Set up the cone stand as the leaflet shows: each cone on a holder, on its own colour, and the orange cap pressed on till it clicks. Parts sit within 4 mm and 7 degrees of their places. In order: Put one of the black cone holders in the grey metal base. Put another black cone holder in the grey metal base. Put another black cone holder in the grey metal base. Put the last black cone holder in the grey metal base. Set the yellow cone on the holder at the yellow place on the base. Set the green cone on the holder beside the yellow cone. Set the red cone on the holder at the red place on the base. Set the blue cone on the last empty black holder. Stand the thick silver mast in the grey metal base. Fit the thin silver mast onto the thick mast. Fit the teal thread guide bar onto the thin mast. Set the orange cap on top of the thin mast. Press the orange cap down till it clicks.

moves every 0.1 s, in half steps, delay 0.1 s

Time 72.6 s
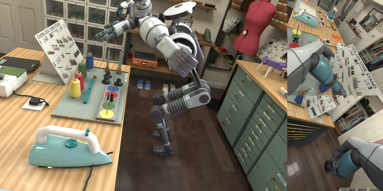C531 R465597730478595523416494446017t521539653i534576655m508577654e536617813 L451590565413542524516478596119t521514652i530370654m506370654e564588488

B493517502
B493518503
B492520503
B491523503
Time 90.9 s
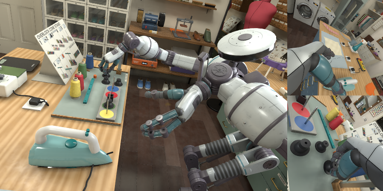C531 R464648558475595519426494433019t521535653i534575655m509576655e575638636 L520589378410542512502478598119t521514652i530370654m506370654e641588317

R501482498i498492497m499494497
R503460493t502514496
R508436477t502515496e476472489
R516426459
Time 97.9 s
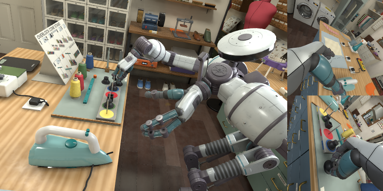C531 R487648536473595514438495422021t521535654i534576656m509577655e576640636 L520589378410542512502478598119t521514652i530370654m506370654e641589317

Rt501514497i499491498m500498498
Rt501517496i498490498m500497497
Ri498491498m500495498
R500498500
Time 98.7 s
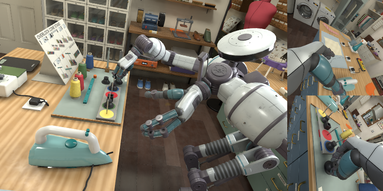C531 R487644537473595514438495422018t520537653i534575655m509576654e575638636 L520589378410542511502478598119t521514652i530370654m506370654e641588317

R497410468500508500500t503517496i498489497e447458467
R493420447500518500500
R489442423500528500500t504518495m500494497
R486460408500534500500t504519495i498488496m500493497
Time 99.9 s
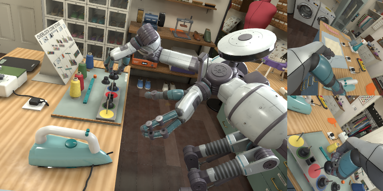C531 R481619496484596524408494462018t521537653i534575656m509576654e536619594 L520590377410543511502478598119t521514652i530370654m506370654e641588317

R500516500
hold
hold
hold
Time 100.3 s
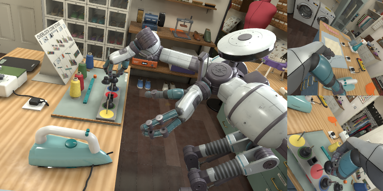C531 R481622495484596524407494463018t521537653i534575656m509576654e536617595 L520589378410542511502478598119t521514652i530370654m506370654e641588317

R498504504494500499500
R500508504488500497500
R500510504487500494500
R499512502491500496500
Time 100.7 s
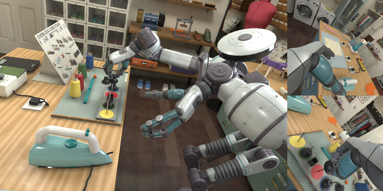C531 R481623495485597520407493463018t521537653i534575656m509576654e537620596 L520589378410542512502478598119t521514652i530370654m506370654e641589317

R498520499
R500528500
R500542500
R500558500
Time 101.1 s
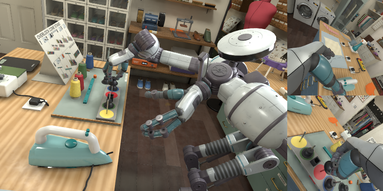C531 R481627496487598516407493463018t521537653i534575656m509576654e538623598 L520589378410542512502478598119t521514652i530370654m506370654e641589317

R500566500e512532512
R500564500e512528512
R500550500
R500536500t502515496i498491497m500495498
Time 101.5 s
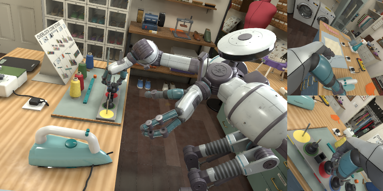C531 R481640496487598516407493463018t521537653i534575656m509576654e541630600 L520589378410542512502478598119t521514652i530370654m506370654e641588317

R500518500t501505499i499497499m500498499
R500508500t500499500i500501500m500501500
hold
Rt500499500i500501500m500501500
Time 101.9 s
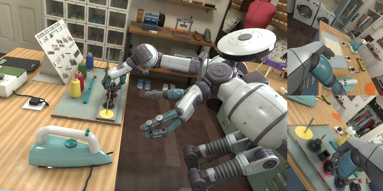C531 R481645496487598516407493463020t521536654i534576656m509576654e541633601 L520589378410542512502478598119t521514652i530370654m506370654e641588317

Rm500501500
Rt500497500i500503500m500503500
Rt501494500i500508499m500507500
Rt501492500i500512499m500510500
R500496500i500509499
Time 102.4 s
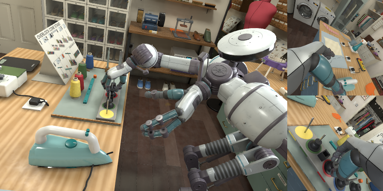C531 R481645496487598516407493463028t521532654i534580656m509580654e541633601 L520589378410542512502478598119t521514652i530370654m506370654e641588317

R499480502t500498500
R498460505
R494440519500494500500i499500500
R488432536502486501500
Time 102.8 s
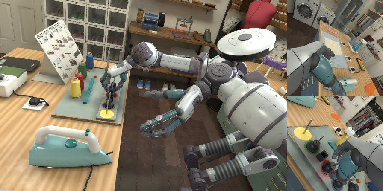C531 R481641496487598516407493463041t521527654i534589655m509588654e541631601 L520589378410542512502478598119t521514652i530370654m506370654e641588317

R484442554503476503500i500499500e524468548
R480458565505468504500
R476474573505464504500
R475486576505464504500
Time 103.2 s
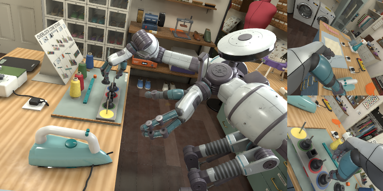C531 R478629506482597516414493449041t521527654i534588655m509588654e545625609 L520589378410542512502478598119t521514652i530370654m506370654e641589317

R475504576505464504500
R476516574503464503500
R477526571503466503500e550514551
R479534567505468504500e546512545
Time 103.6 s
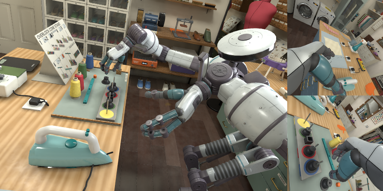C531 R472628522475596514432492428041t521527654i534588655m509588654e555627621 L520589378410542512502478598119t521514652i530370654m506370654e641589317

R482532555505470504500
R485528544504476502500
R489516530502484501500
R493512521502490501500
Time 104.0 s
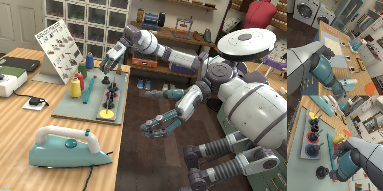C531 R468634534470595511449493414041t521527654i534588655m509588654e563630629 L520589378410542512502478598119t521514652i530370654m506370654e641589317

hold
R499502502
R500500500500500500500
hold
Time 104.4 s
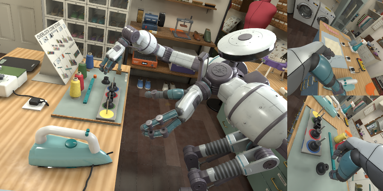C531 R468636537469594510453494412041t521527654i534588655m509588654e565630630 L520589378410542512502478598119t521514652i530370654m506370654e641588317

R500504500
R500520500
R500536500
R500548500
R500548500t500503499i500498500m500499500
